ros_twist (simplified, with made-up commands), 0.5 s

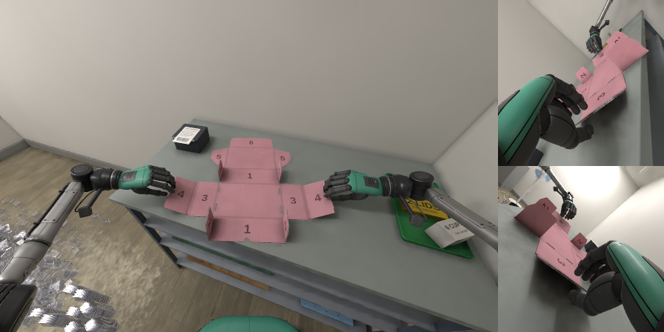R 473 -268 46, 24 54 -81, 6 82 57, 24, tips 15 28 124, 21 66 125, 4 67 125, -12 67 122, -28 69 109. L 489 276 45, 22 -56 -80, -2 82 -58, 24, tips 15 -27 124, 21 -66 125, 4 -67 126, -12 -67 122, -28 -69 109. Base. Head 0 40. Camera 117 1 533, 71 0 -70, 1 -100 0

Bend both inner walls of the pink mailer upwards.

right_twist: {linear: {x: 0.000, y: 0.021, z: -0.011}, angular: {x: 0.00, y: 0.00, z: 0.00}}
right_gripper: {position: 0.025}
right_thumb: {thumb_x: 0.000, thumb_y: 0.000, thumb_z: 0.000}
right_index: {index_x: 0.000, index_y: 0.000, index_z: 0.000}
right_middle: {middle_x: 0.000, middle_y: 0.000, middle_z: 0.000}
right_ring: {ring_x: 0.000, ring_y: 0.000, ring_z: 0.000}
right_little: {little_x: 0.000, little_y: 0.000, little_z: 0.000}
left_twist: {linear: {x: 0.000, y: -0.021, z: -0.012}, angular: {x: 0.00, y: 0.00, z: 0.00}}
left_gripper: {position: 0.024}
left_thumb: {thumb_x: 0.000, thumb_y: 0.000, thumb_z: 0.000}
left_index: {index_x: 0.000, index_y: 0.000, index_z: 0.000}
left_middle: {middle_x: 0.000, middle_y: 0.000, middle_z: 0.000}
left_ring: {ring_x: 0.000, ring_y: 0.000, ring_z: 0.000}
left_little: {little_x: 0.000, little_y: 0.000, little_z: 0.000}
cmd_vel: {linear: {x: 0.000, y: 0.000}, angular: {z: 0.000}}
head: {pan: 0.00, tilt: 0.00}
